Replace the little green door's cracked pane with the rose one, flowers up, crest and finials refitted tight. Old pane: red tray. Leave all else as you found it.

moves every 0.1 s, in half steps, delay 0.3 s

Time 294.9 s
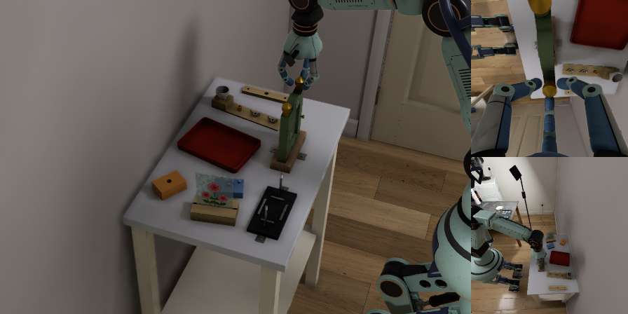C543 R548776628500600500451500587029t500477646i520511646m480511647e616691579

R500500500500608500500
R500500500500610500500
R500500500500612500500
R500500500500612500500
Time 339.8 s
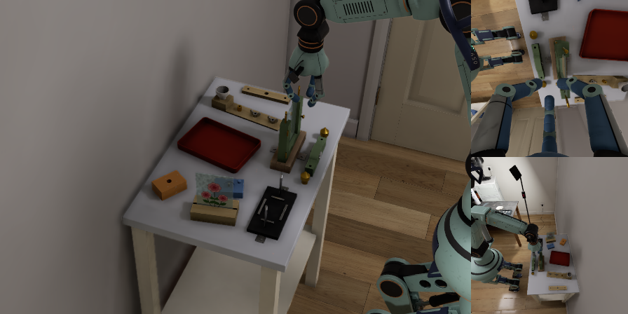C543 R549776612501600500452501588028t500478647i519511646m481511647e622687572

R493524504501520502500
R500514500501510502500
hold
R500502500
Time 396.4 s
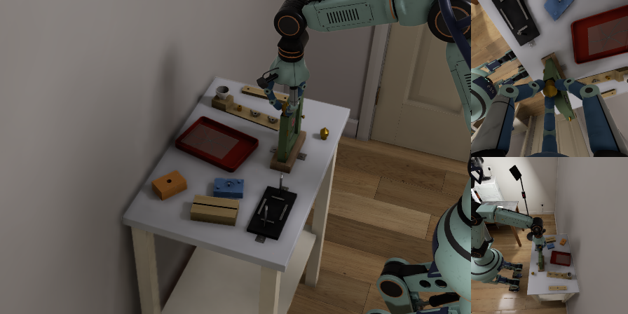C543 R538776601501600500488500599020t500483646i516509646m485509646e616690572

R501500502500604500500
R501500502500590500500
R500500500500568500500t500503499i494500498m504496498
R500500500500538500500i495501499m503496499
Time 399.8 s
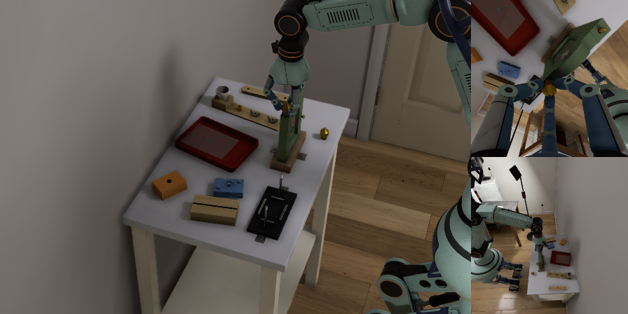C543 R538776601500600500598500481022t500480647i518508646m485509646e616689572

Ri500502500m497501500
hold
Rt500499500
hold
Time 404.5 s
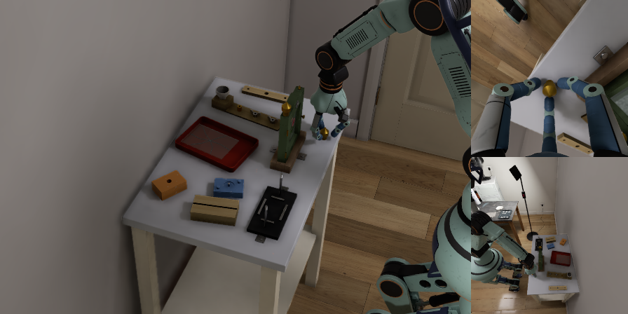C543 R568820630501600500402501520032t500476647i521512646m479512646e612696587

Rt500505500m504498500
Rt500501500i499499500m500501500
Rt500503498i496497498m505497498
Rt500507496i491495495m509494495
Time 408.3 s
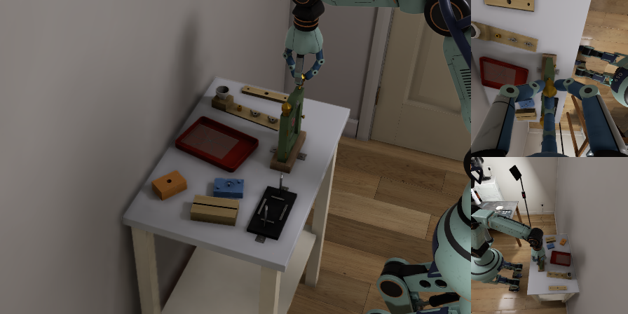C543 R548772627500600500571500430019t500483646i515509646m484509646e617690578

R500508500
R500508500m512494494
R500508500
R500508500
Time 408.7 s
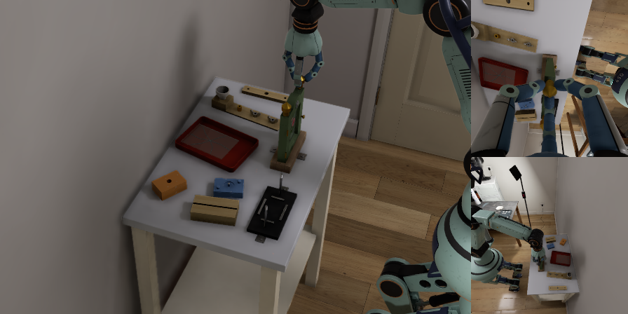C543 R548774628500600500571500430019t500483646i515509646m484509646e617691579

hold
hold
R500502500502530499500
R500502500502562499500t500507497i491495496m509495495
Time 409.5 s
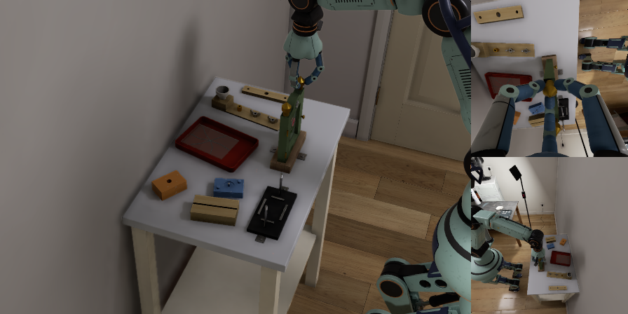C543 R548775628501600501546500411019t500483646i516508646m485509646e616691579

R500502500500610500500
R500502500500610500500i493498497
R500502500500610500500
R500502500500610500500
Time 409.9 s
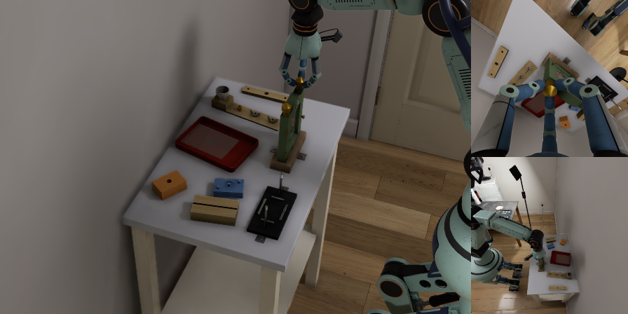C543 R548775628501600501467501406019t500483646i516509646m485509646e616691579

R500502500500612500500
R500502500500610500500
R500502500500610500500
R500502500500610500500
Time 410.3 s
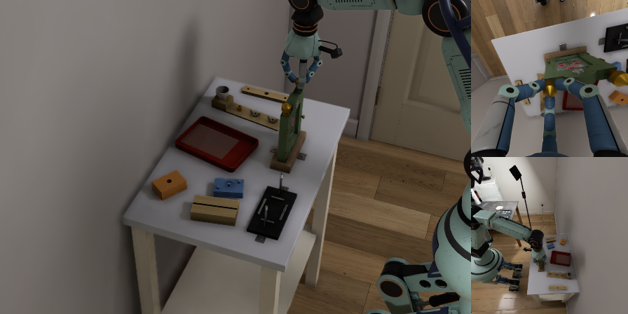C543 R548775628501600501408501462019t500483646i516509646m485510646e616691579

R498502501500610500500m505495497
R498502501500608500500
R500502500500610500500
R501500502500610500500
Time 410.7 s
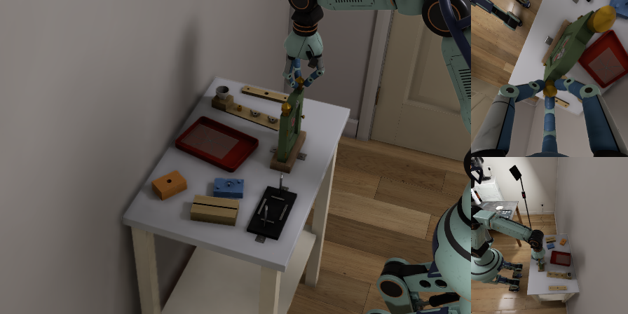C543 R548775628501600500410501543019t500483646i516509646m485510646e616691579

R501500502500610500500
R500502500501610502500
R500502500501610502500
R501500502500612500500
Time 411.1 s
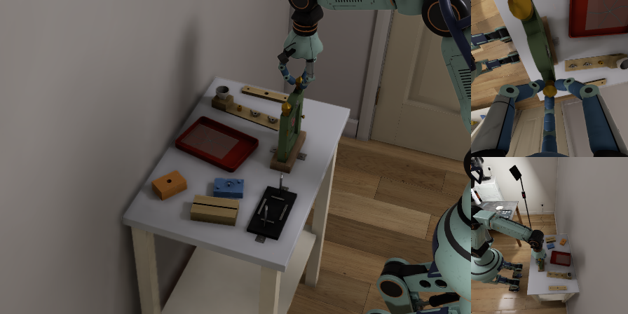C543 R548775628501600500471501596019t500483646i516509646m484509646e616691579

R500500503500610500500
R498502501500608500500
R500500500500610500500
R500500500500612500500
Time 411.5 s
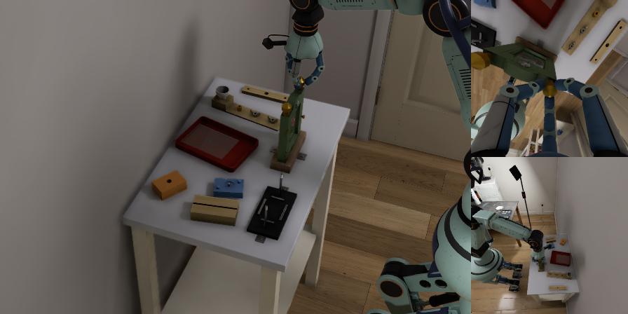C543 R548775628500600500551500586019t500483646i516509646m484509646e617691579

R500500500500612500500
R500500500500606500500
R501500502500594500500
R500500500500574500500t500504498i495498498m504497498
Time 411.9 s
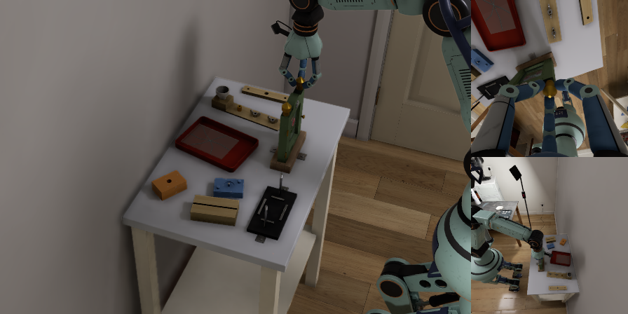C543 R548775628500600500598500520019t500483646i516509646m484509646e617691579

R500500500502540499500t500501500i498499500m502499500
R500500500502508499500t500499500i501500500m499500500
R500502500500472500500t500497500i503502500m497501500
R500502500498440501500
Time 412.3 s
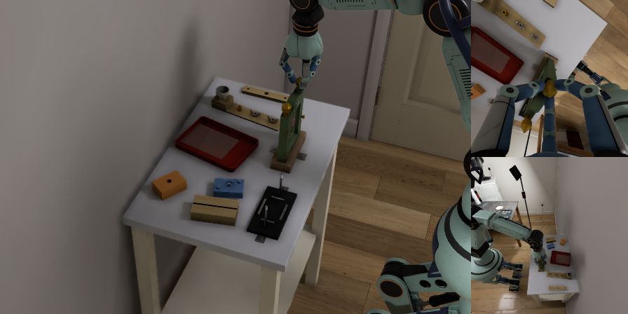C543 R548775628500600501591500459020t500483646i516509646m484509646e617691579

R500500500499414498500t500498500
R500500500500398500500t500498500i500500499m501500500
R500500500500394500500t500498500i501500500m500501500
R500500500500392500500
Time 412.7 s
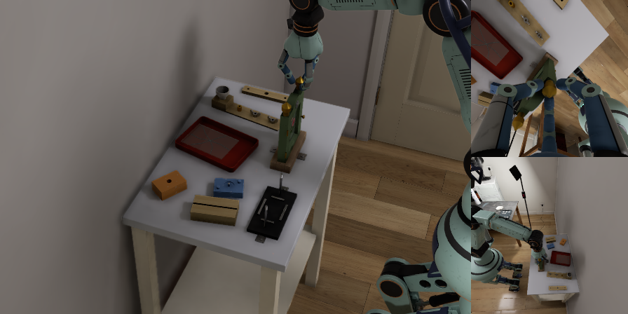C543 R548776628500600500599500487026t500480646i518511646m481510646e617691579

R500500500500390500500t500499500
R500500500500388500500
R500500500500388500500
R500500500500390500500
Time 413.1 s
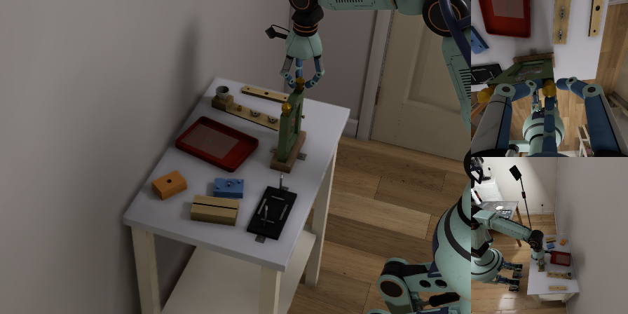C543 R548776628500600500578500562028t500478646i519511646m481511646e616691579

R500500500500390500500i501501501
R500500500500390500500
R500500500499390498500
R500500500499388498500
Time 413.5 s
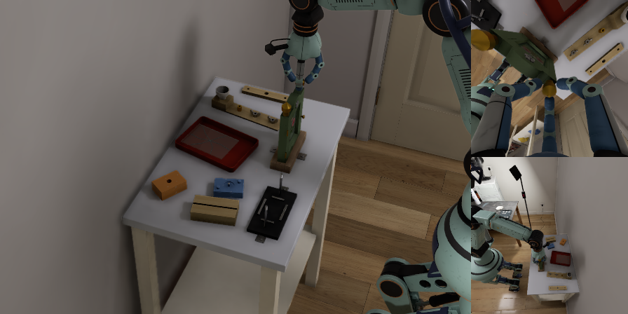C543 R548776628500600500506500600028t500478646i519511646m481511646e617691579

R500500500500390500500
R500500500500390500500
R500500500500390500500
R500500500500392500500
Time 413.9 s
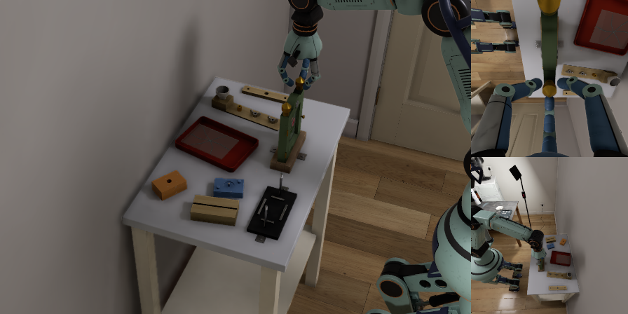C543 R548776628501600500430500571029t500478646i520512647m481511646e616691579

R500500500500388500500
R500500500500390500500
R500500500500390500500
R500500500500390500500
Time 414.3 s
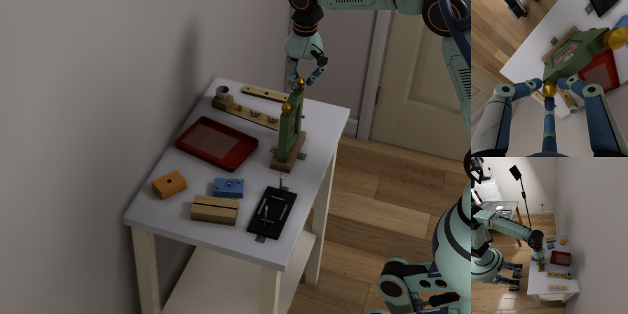C543 R548776628501600500400501496029t500478646i520512647m481511646e616691579

R500500500500388500500
R500500500500388500500
R500500500500390500500
R500500500500392500500
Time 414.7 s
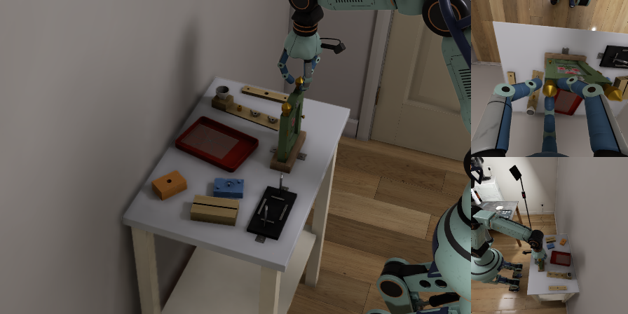C543 R548776628500600500436500423029t500478646i520512647m481511646e616691579

R500500500500390500500
R500500500500392500500t500505500i495497500m503498500
R500500500500406500500
R500500500500428500500t500505500m503498500
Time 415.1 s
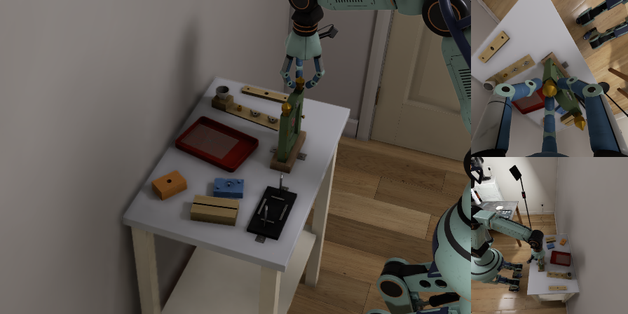C543 R548776628500600500513500401029t500478646i520512647m481511646e616691579

R500500500500458500500i495497499m504498500
Ri497498498m502499499
Rt500505497i493495496m506498497
Rt500506497m507497496
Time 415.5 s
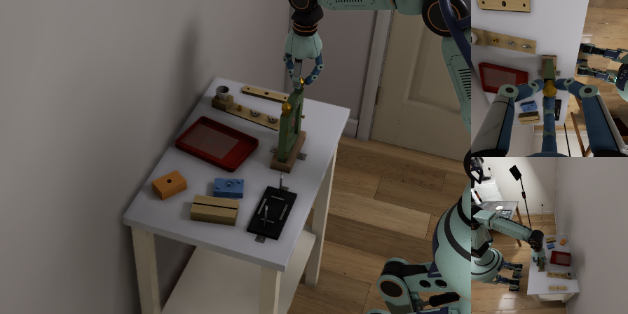C543 R548776628501600500569500428021t500482647i516510647m483509646e616691579

R500500500500506500500
R500500500500530500500t500505498
R500500500500558500500m506498498
R500500500500586500500
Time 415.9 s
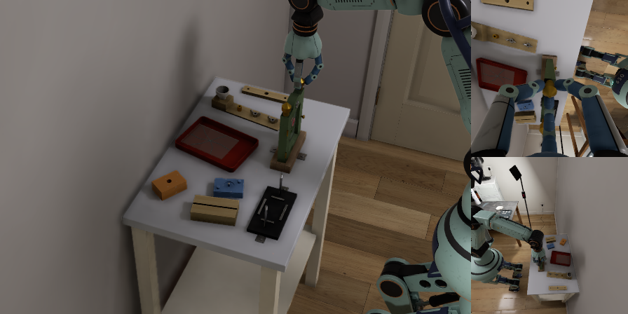C543 R548776628501600500571500429019t500483646i515509646m484509646e616691579

R500500500500602500500
R500500500502608499500
R500500500502610499500
R500500500500612500500i492497497m505496497
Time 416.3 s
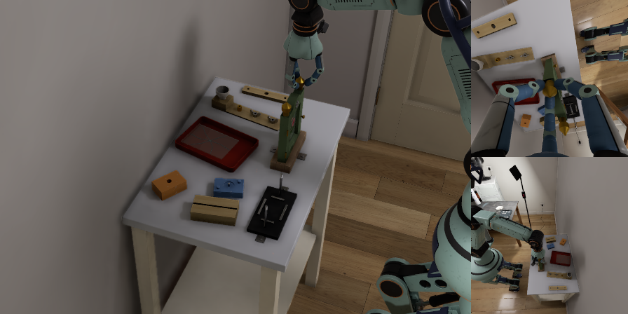C543 R548776628500600500528500404020t500483646i516508646m485510646e616691579

R500500500500610500500
R500500500500610500500
R500500500500610500500
R500500500500612500500
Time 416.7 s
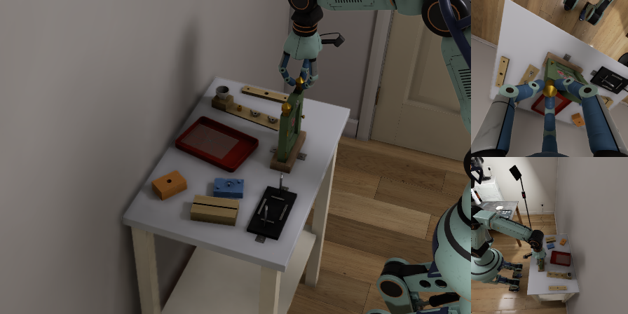C543 R548776628501600500448501415019t500483646i516508647m485510646e616691579

R500500500500610500500
R500500500500612500500
R500500500500610500500
R500500500500610500500
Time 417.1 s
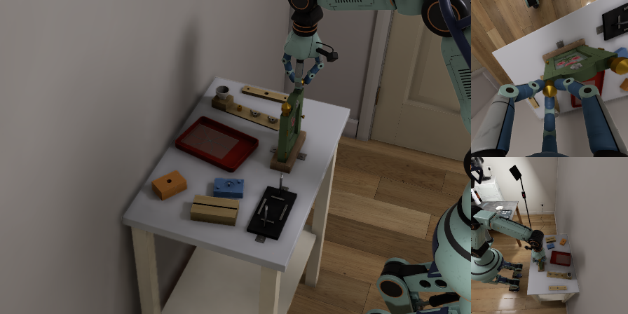C543 R548776628501600500402501481019t500483646i516509647m484509646e616691579

R500500500500612500500
R500500500500612500500i492498497m504495498
R501500502500612500500
R501500502500610500500
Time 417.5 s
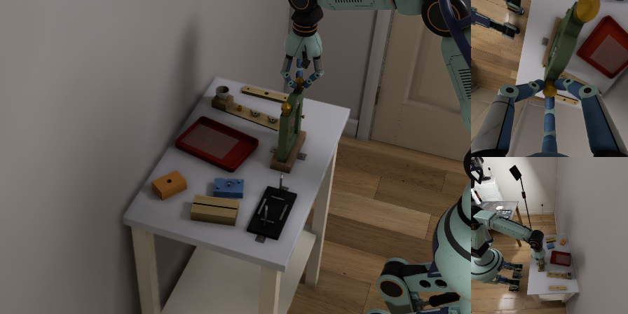C543 R548776628501600500420501560019t500483646i516509647m484509646e616691579

R500500500500612500500
R500500500500610500500
R500500500500610500500i493497497m506497498
R501500502502608499500
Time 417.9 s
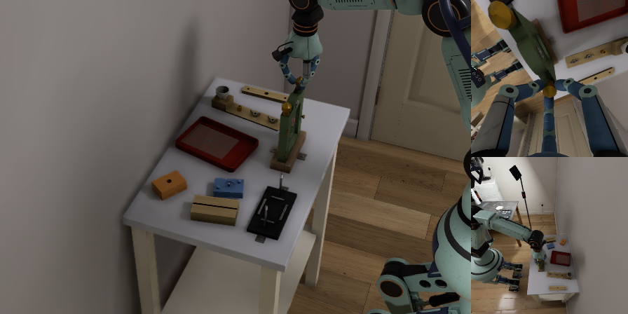C543 R548776628500600500491500600020t500483646i515509646m483508646e616691579

R501500502502610499500
R500500500500612500500
R500500500500610500500
R500500500500610500500
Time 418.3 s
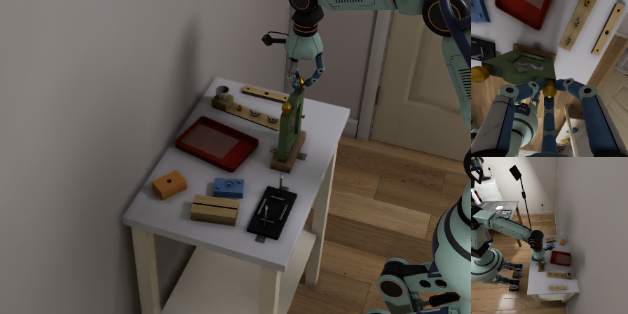C543 R548776628500600500567499574019t500483646i515509646m484509646e616691579

R500500500500608500500
R500500500500596500500
R500500500500576500500t500504499i495497498m505498498
R500500500500540500500t500501499i498499499m502499499
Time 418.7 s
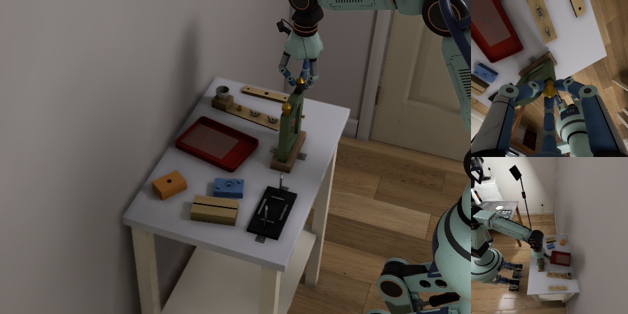C543 R548776628500600500600500501020t500483646i515509646m484509646e616691579

R500500500500508500500t500499500i501501500m499500500
R500500500502470499500t500497500i502502500m497501500
R500500500500440500500t500497500i503502500m497502500
R500500500500416500500
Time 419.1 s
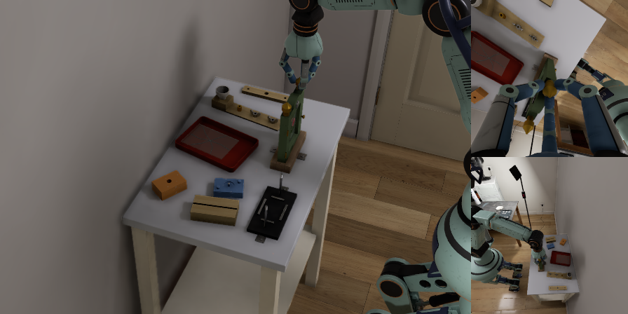C543 R548776628500600500590500457021t500482646i516509647m484509646e616691579

R500500500500400500500t500498500m499501500
R500500500500392500500
R500500500500390500500i501500500
R500500500500390500500
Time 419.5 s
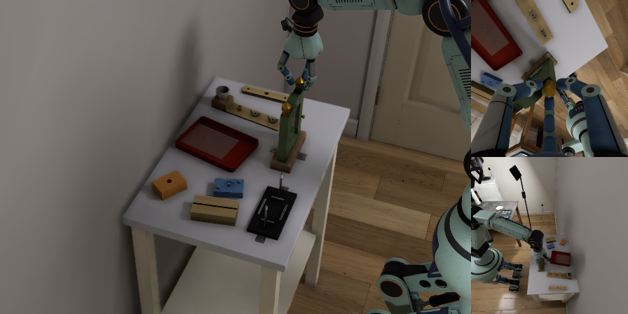C543 R548776628500600500600499506027t500479647i519511647m481511646e616691579

R500500500498390501500
R500500500498390501500
R500500500500388500500
R500500500500388500500
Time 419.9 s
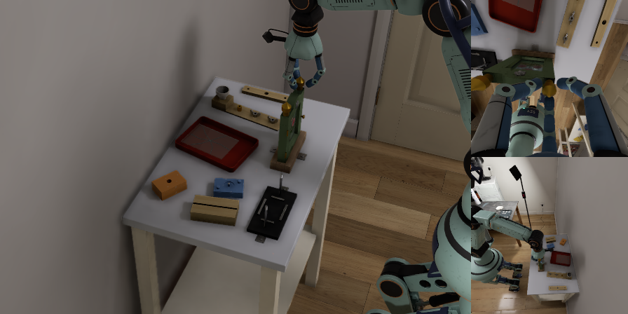C543 R548776628500600500563499577029t500478647i520511647m480511646e616691579

R500500500500388500500
R500500500500390500500
R500500500500390500500
R500500500500390500500
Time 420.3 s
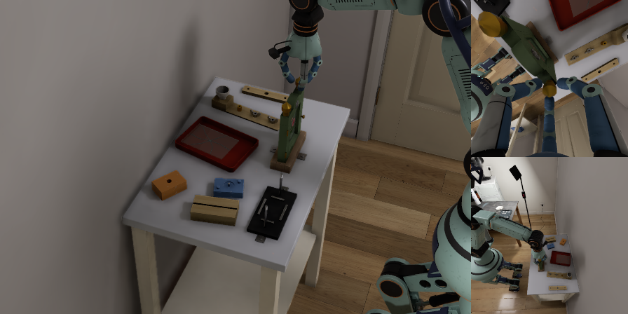C543 R548776628500600500485500599029t500478647i520511647m480511646e616691579

R500500500500390500500
R500500500500390500500
R500500500500390500500
R500500500500392500500
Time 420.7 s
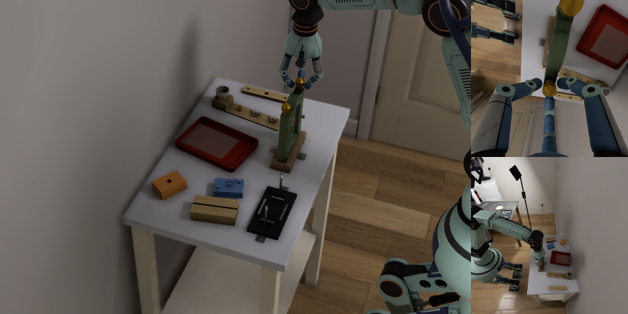C543 R548776628500600500416500555029t500478647i520511647m480511646e616691579

R500500500500390500500
R500500500500390500500
R500500500500388500500
R500500500500390500500
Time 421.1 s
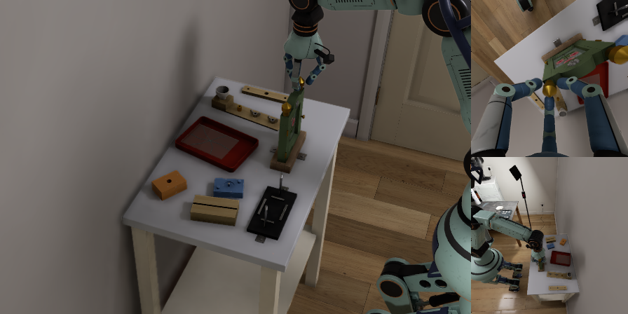C543 R548776628500600500403500476029t500478647i520511647m480511646e616691579

R500500500500390500500
R500500500500390500500
R500500500500390500500
R500500500500388500500
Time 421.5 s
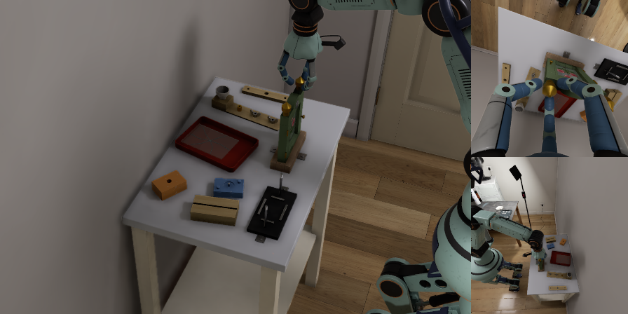C543 R548776628501600500454500411029t500478647i520511647m480511646e616691579

R500500500501392502500t500505500i495497500m504498500
R500500500501408502500
R500500500500428500500t500505500i495497500m504498500
R500500500500460500500t500501500m502499500
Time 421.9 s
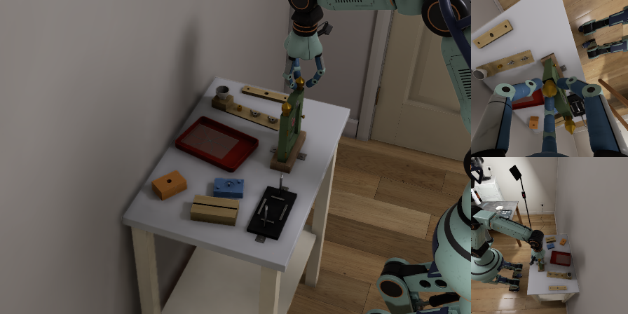C543 R548776628501600500534500406028t500478647i520511647m481511646e616691579

R500500500500486500500t500503498i495497497m504498498
Rt500506497i493495496m508496496
hold
R500500500500506500500m507497497
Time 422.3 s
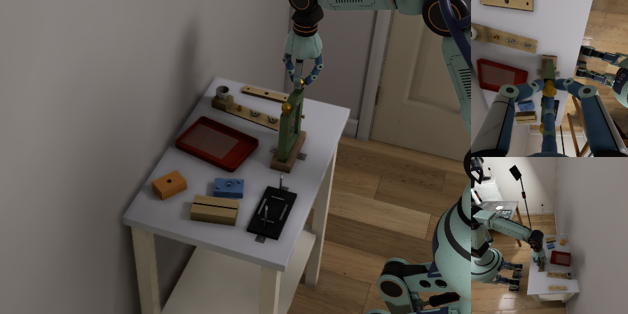C543 R548776628500600501571500430021t500482647i516509647m483509647e616691579

R500500500500528500500
R500500500500554500500
R500500500500578500500
R500500500500596500500
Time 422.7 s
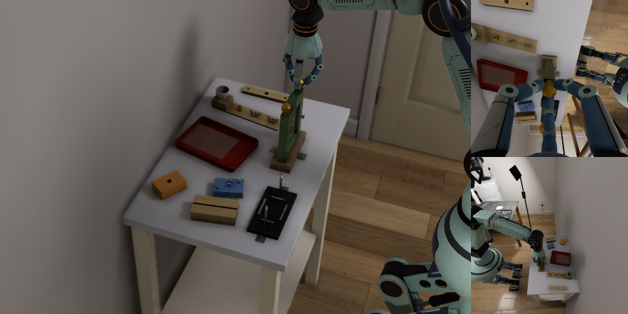C543 R548776628500600500568500427019t500482646i515508647m484509646e616691579

R500500500500604500500
R500500500500606500500
R500500500500606500500
R500500500500606500500
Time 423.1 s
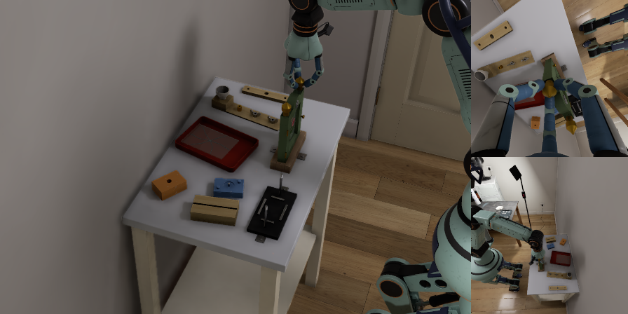C543 R548776628500600500513500401019t500482646i515508647m484509646e616691579

R500500500500606500500t500505498i493497497m505495497
R500500500500606500500
R500500500500606500500
R500500500500606500500
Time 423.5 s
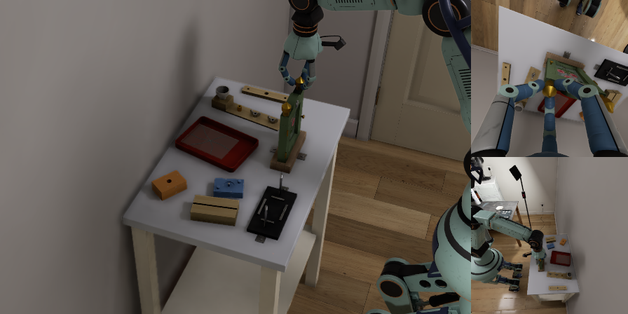C543 R548776628500600500437501422019t500483646i516508647m484510646e616691579

R500500500500606500500
R500498500500606500500
R501500502500606500500
R501500502500606500500
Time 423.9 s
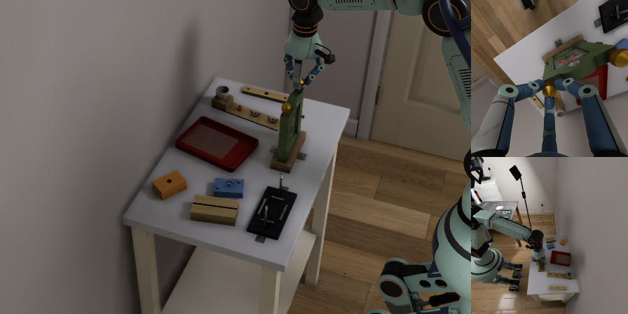C543 R548776628501600501400501491019t500482646i515508647m484509646e616691579

R500500500500606500500
R498500501500606500500
R500498500500604500500
R501500502500606500500
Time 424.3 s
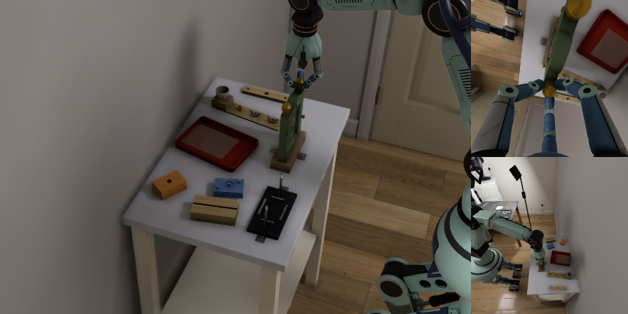C543 R548776628501600500425500566019t500482646i515508647m484509646e616691579

R501500502500606500500
R500498500500606500500
R500500500500606500500
R500500500501606502500
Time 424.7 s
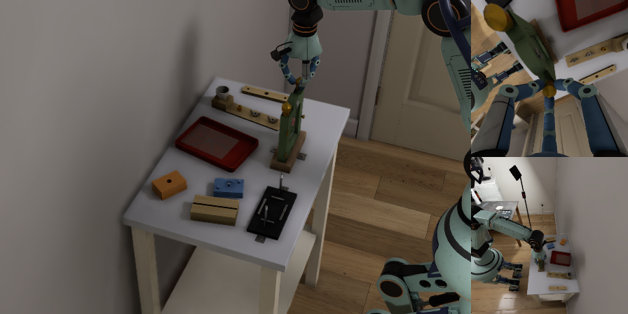C543 R548776628501600500495500600019t500482646i515508647m484509646e616691579

R500498500501606502500
R500498500500602500500
R500500500500588500500
R500500500500568500500
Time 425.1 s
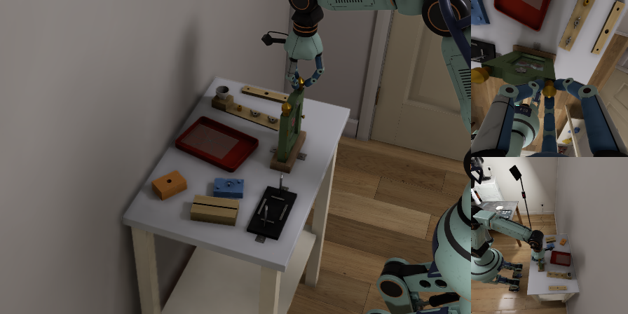C543 R548776628500600500568500573019t500482646i515508647m484509646e616691579

R502498499500538500500
Ri492499497m504494498
R500500500
hold
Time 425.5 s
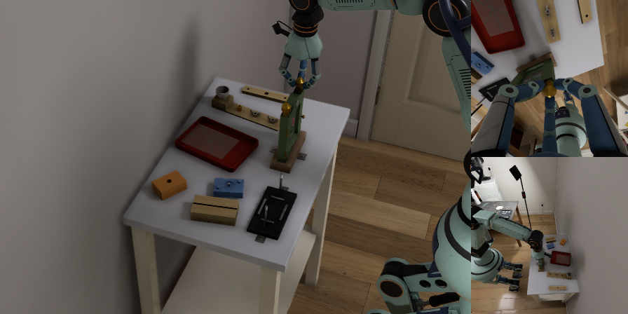C543 R548776628500600500597500523020t500482646i516507647m485510646e617691579

R500500500500504500500t500506497i490498495m505492496
R500500500500520500500t500510496i485496493m510489494
R500500500500540500500t500511495m510489493
R500498500500560500500i485496493
R500498500500572500500
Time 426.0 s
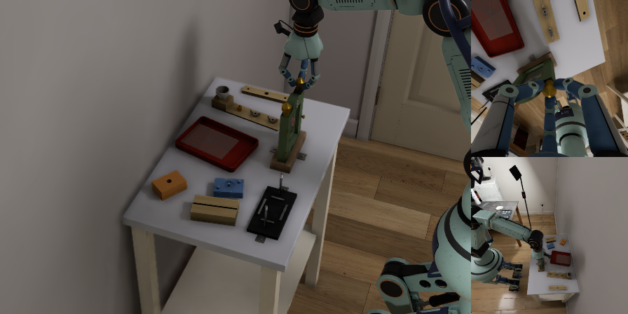C543 R548776628500600500598500520019t500482646i516508647m485510646e617691579

R500498500500566500500
R500498500500552500500
R500498500500530500500i484498493m509488494
hold
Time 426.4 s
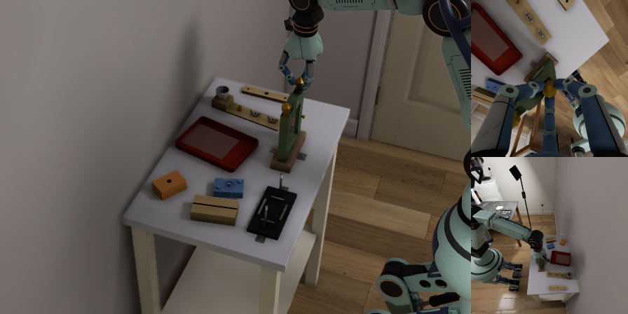C543 R548776628500600500598500479018t500483646i516507646m485509646e617691579

Ri483500493m508486493
hold
hold
Ri483501493m508485493
